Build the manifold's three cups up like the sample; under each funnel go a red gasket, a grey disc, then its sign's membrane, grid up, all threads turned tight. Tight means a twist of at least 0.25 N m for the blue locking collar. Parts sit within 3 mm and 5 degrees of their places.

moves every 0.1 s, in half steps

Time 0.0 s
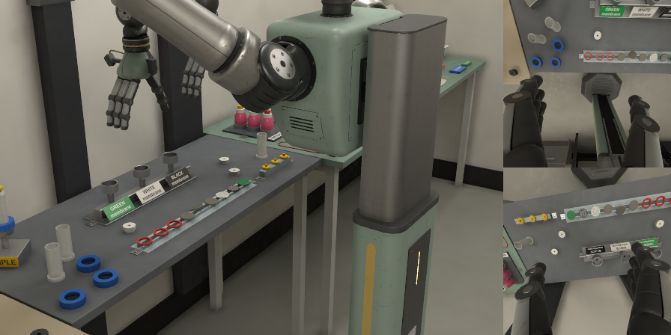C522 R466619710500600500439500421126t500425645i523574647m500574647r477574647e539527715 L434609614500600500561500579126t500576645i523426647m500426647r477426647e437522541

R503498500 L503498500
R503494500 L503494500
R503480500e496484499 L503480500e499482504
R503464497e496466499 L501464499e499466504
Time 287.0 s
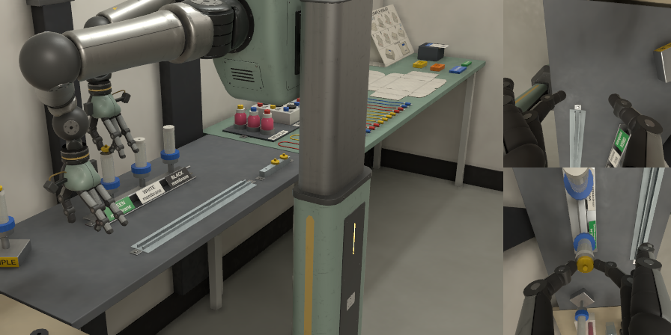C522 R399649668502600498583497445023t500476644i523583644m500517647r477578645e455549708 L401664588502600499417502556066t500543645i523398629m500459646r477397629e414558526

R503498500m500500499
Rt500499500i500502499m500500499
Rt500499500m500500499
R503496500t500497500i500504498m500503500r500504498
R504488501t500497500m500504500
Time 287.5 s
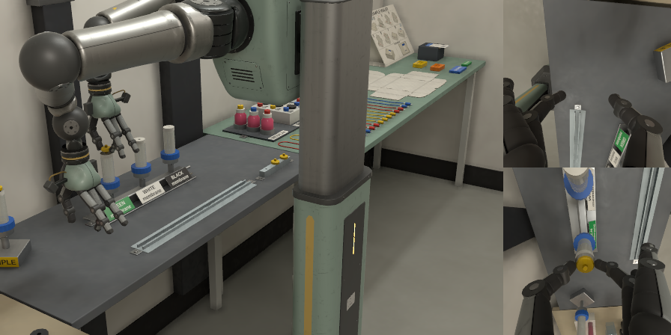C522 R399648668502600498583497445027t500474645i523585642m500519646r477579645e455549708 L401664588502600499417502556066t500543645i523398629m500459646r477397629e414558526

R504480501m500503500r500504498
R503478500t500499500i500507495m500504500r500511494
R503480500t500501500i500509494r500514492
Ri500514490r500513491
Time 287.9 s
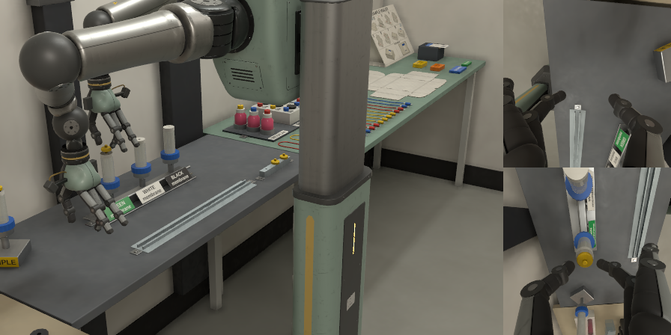C522 R399644668502600498583497445033t500472645i523589640m500523646r477589639e455547708 L401664588502600499417502556066t500543645i523398629m500459646r477397629e414558526

R503494503t500502500r500512491
Ri500506495m500501500
Ri500504497r500506495
Ri500506495m500499500r500503497
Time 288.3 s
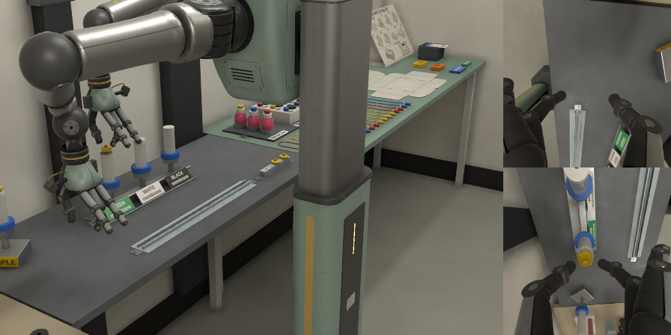C522 R399644668502600498583497445033t500473645i523596634m500524646r477601631e456547708 L401664588502600499417502556066t500543645i523398629m500459646r477397629e414558526

R501496501500498500500t500504500m500495500r500502498
R497494503500496500500
Rt500504500m500495500
Rt500504500m500495500
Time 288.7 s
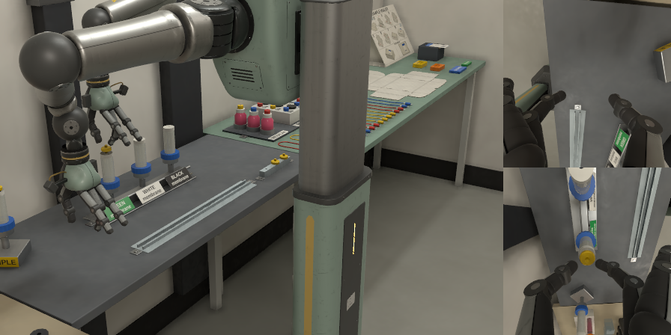C522 R398643668502600498584497446025t500477644i523602630m500520646r477602629e455546708 L401664588502600499417502556066t500543645i523398629m500459646r477397629e414558526

Rt500504500m500495500
Rt500504500m500495500
Rt500504500m500495500
Rt500504500m500495500
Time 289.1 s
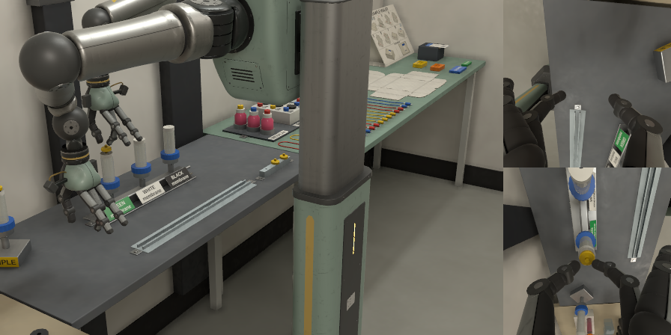C522 R398643668502600498584497446016t500481644i523602629m500514646r477602629e455546708 L401664588502600499417502556066t500543645i523398629m500459646r477397629e414558526

Rt500504500m500495500
Rt500504500m500495500
Rt500504500m500495500
Rt500504500m500495500
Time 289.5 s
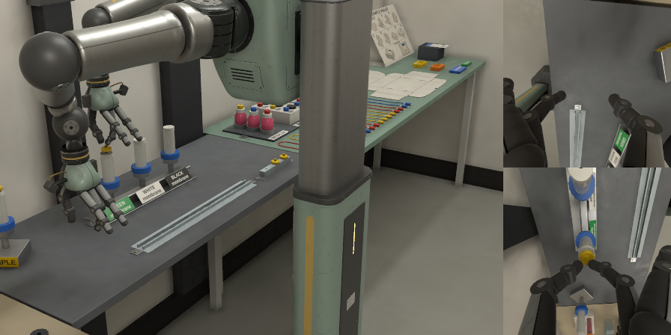C522 R398643668502600498584497446006t500485644i523602629m500509647r477602629e455546708 L401664588502600499417502556066t500543645i523398629m500459646r477397629e414558526

Rt500504500m500495500
Rt500504501
Rt500504501m500498500
Rt500504500
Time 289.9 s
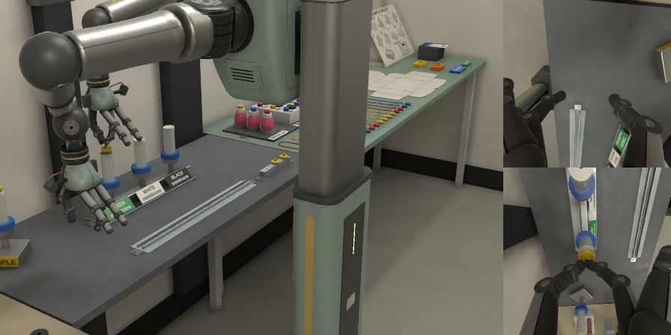C522 R398643668502600498584497446000t500489645i523602629m500505647r477602629e455546708 L401664588502600499417502556066t500543645i523398629m500459646r477397629e414558526

R504504501t500506500
R504510501t500508496i500499501m500487494r500498502
R504516501t500503498i500494505m500494497r500494505
R503518500t500503498
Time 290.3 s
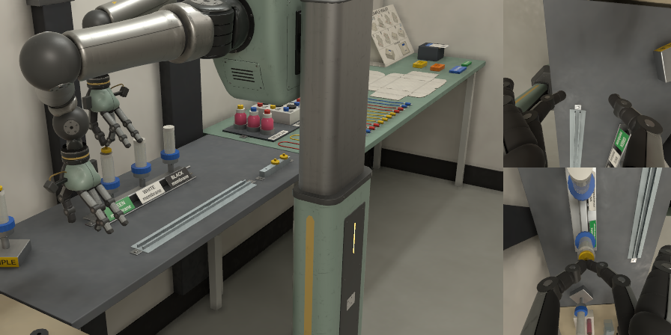C522 R399645668502600498584497446000t500491645i523601631m500504646r477601631e455547708 L401664588502600499417502556066t500543645i523398629m500459646r477397629e414558526

R501518501i500495504r500494505
R503518503t500503498i500496503m500496499r500494504
R503522503i500496503r500494504
R501524501t500514493m500481491r500496503
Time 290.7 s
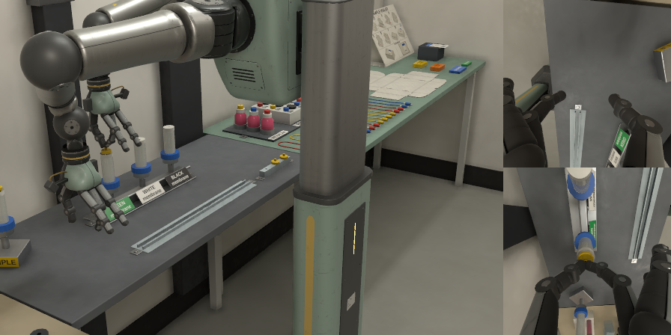C522 R399646668502600498584497446000t500490645i523595635m500503644r477593637e455548707 L402664588502600499417502556066t500543645i523398629m500459646r477397629e414558526

Rt500526485i500496503m500467478r500496503
R500522503t500531480i500495503m500460469r500494504
Ri500494504r500493504
Rt500531481i500494504m500461471r500493504
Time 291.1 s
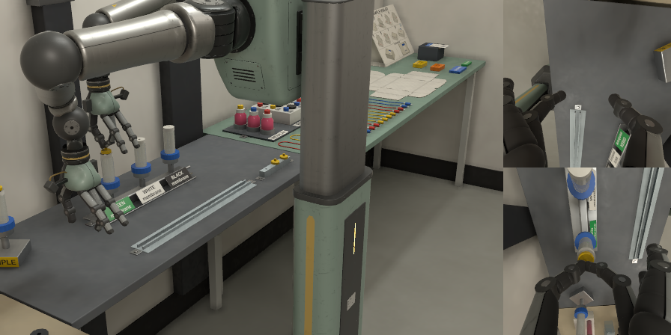C522 R399646668502600498584497446000t500491644i523590639m500501642r477587640e455549707 L401664588502600499417502556066t500543645i523398629m500459646r477397629e413558526

R503518503t500530482i500494503m500462472r500495503
R503510503t500515491i500501500m500478487r500502499
R503502503t500483502i500510493m500516504r500512492
R504500501t500466502i500516488m500545504r500513491
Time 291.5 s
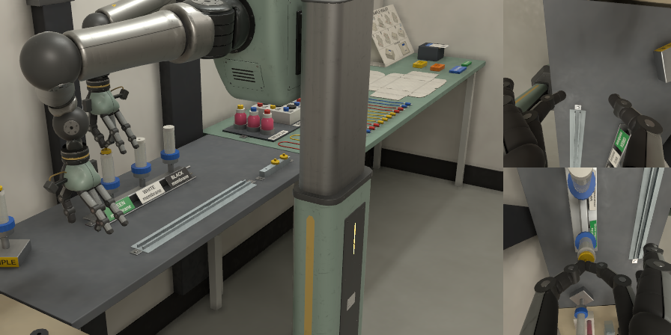C522 R398646668502600498584497446000t500489644i523590639m500502643r477587641e455548707 L401664588502600499417502556066t500543645i523398629m500459646r477397629e414558526

R504498501t500461502i500512490m500548504r500513491
R508486500t500468500i500510491m500546502r500509493e500488497
R511468503i500508493m500519499r500507495e503478503
R528466517i500507494m500506499e511476528
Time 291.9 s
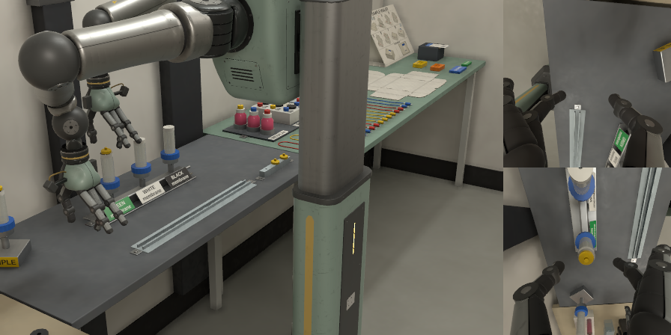C522 R399643669502600498584497446080t500453646i523598633m500550647r477600631e456545708 L401664588502600499417502556066t500543645i523398629m500459646r477397629e414558526

R550474532i500504496e522476557
R570486547i500503497m500499500
R581498555i500501499
R585506557
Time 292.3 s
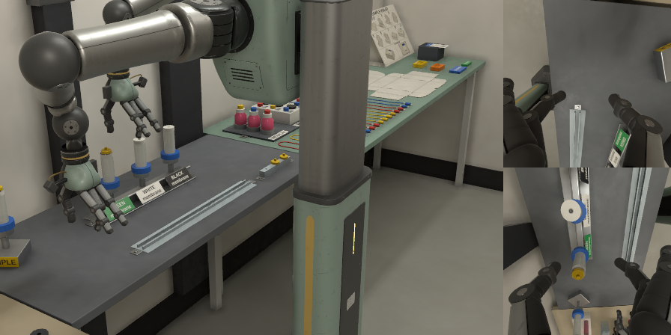C522 R413640678502600498584497446083t500449645i523603629m500550647r477603629e463541725 L401664588502600499417502556066t500543645i523398629m500459646r477397629e414558526

R587510555
R588514554
R587516555
R584518555500502500500
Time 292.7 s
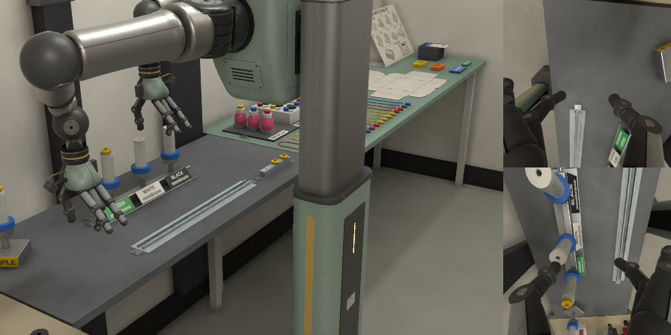C522 R431643690502600498584497446083t500449645i523603629m500550647r477602629e474543743 L401664588502600499417502556066t500543645i523398629m500459646r477397629e414558526

R582520554e556504558
R584522552
R585522554
R582524554
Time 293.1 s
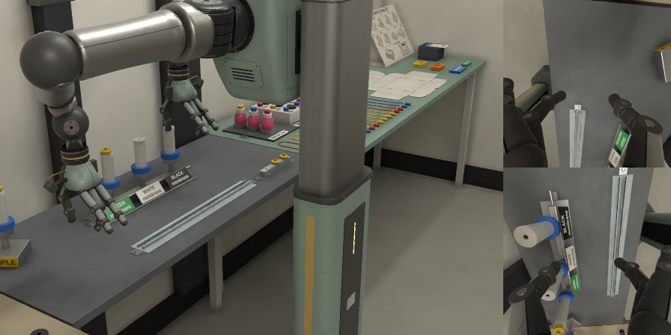C522 R449648702502600498584498446083t500449645i523603629m500550647r477602629e488544756 L401664588502600499417502556066t500543645i523398629m500459646r477397629e414558526

R584524555
R582526554
R581528552e574510537
R582528554e583512534
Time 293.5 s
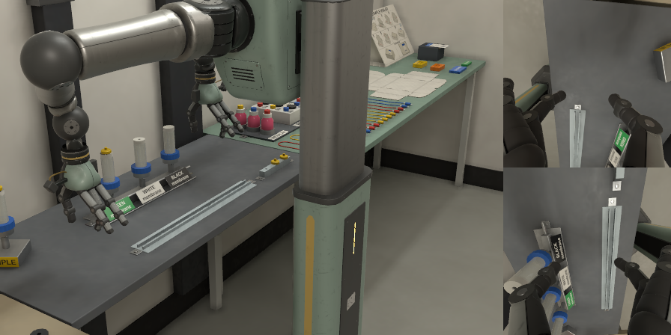C522 R467654714502600498584497446083t500449645i523603629m500550647r477602629e505548766 L401664588502600499417502555066t500543645i523398629m500459646r477397629e414558526

R582528554
R583530551
R581532552e604532522
R580534551e614538515
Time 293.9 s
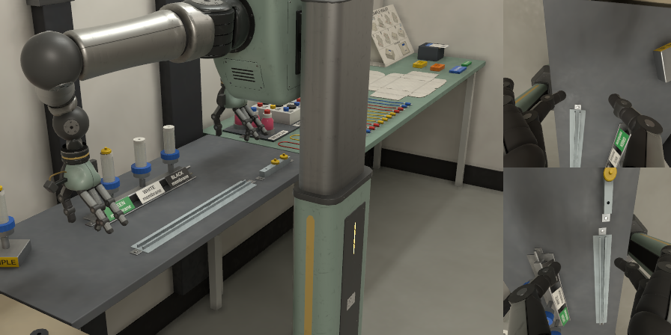C522 R485661725502600498584497446084t500449645i523603629m500550647r477602629e528553773 L401664588502600499417502556066t500543645i523398629m500459646r477397629e414558526

R581536552e617534504
R578536552503502500500e619534496
R577538551
R576542547
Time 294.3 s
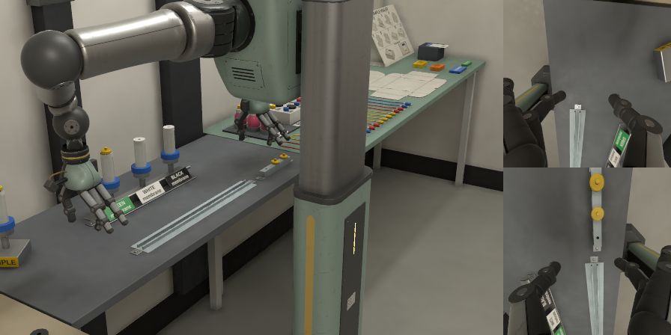C522 R503669737502600498583497445084t500449645i523603629m500550647r477602629e555560772 L401664589502600499417502555066t500543645i523398629m500459646r477397629e414558526

R570544544e587514478
R557542536e567512480
R543538528
R525530517
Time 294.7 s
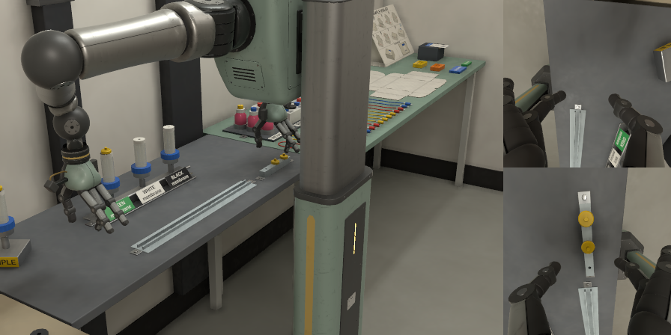C522 R516679745502600498584497445083t500449645i523603629m500550647r477602629e570563768 L401664589502600499417502556066t500543645i523398629m500459646r477397629e414558526

R513522507
R504512501
R501504499
hold
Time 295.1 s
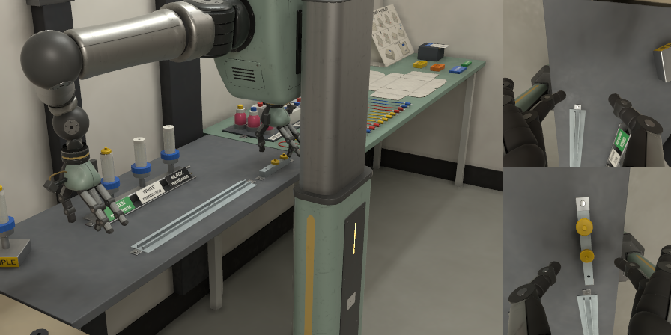C522 R517682746502600499583497445083t500449645i523603629m500550647r477602629e570564768 L401664589502600499417502556066t500543645i523398629m500459646r477397629e414558526

R501498499
hold
hold
R499500499
R497500497
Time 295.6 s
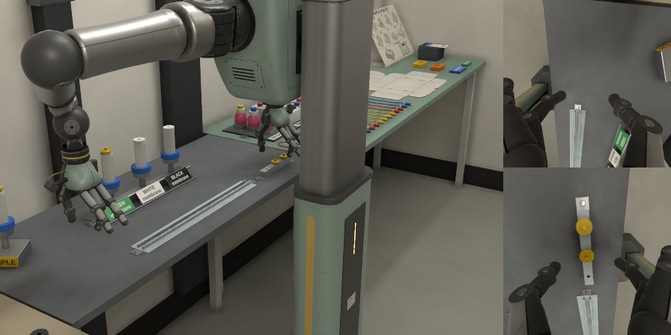C522 R517682746502600499583497445083t500449645i523603629m500550647r477602629e570564768 L401664589502600499417502556066t500543645i523398629m500459646r477397629e414558526

hold
hold
hold
R501510499t500503500m500497500
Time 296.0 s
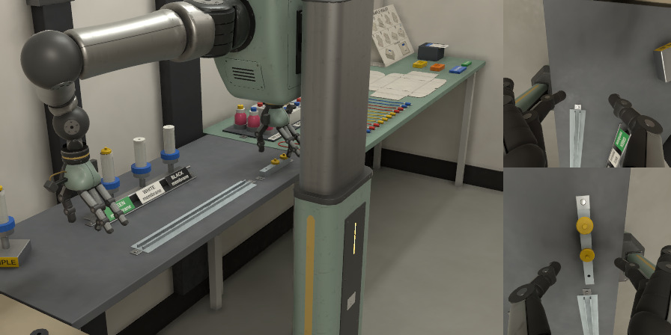C522 R517682746502600499583497445083t500449645i523603629m500550647r477602629e569564768 L401664589502600499417502556066t500543645i523398629m500459646r477397629e414558526

R501522499t500507500m500493500
R501530499t500510500m500490500
R503532500t500510500m500489500
R503524497m500488500e493514501
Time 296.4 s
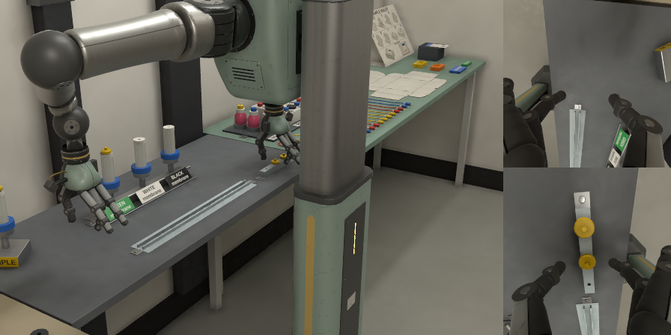C522 R517688746502600499584497445067t500457645i523603629m500541647r477602629e566566769 L401664589502600499417502556066t500543645i523398629m500459646r477397629e414558526

R501512499t500505500m500488500e500510500
Rt500506500m500488500
Rt500509500m500488500
Rt500511500m500488500
